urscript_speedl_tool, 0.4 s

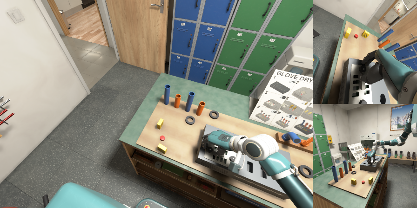R 241 626 232, 1 100 -1, -67 1 74, 34, tips 15 22 125, 24 71 126, 6 72 125, -10 41 66, -21 39 59. Base. Camera 731, 0 79 62, 100 0 0

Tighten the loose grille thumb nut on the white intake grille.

speedl(in_tool([-0.001, 0.001, 0.001, 0.01, -0.01, -2.09]), a=5)
rq_move(164)
set_thumb([0.000, 0.000, 0.000])
set_index([0.000, 0.000, 0.000])
set_middle([0.000, 0.000, 0.000])
set_ring([0.000, 0.000, 0.000])
set_little([0.000, 0.000, 0.000])
set_base([0.000, 0.000, 0.000])
